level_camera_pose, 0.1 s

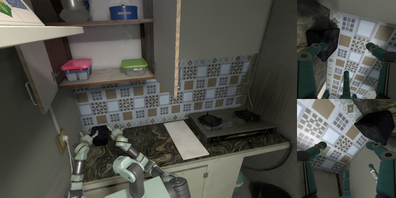R -327 771 1055, -45 15 88, -87 15 -47, 110, tips 0 -63 146, 54 31 147, -54 32 146. L -526 792 1021, -17 20 97, -69 -72 3, 109, tips 0 63 147, 54 -31 146, -54 -31 146. Base. Camera 1864, -2 43 90, 100 4 0
R418693514455515588413515453110t500500500i500500500m500500500 L369698505483520597431428503109t500500500i500500500m500500500 B500500500

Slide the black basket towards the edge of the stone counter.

R405702517458517589413521455110i500501499 L365711512482521596440420506110t500501499
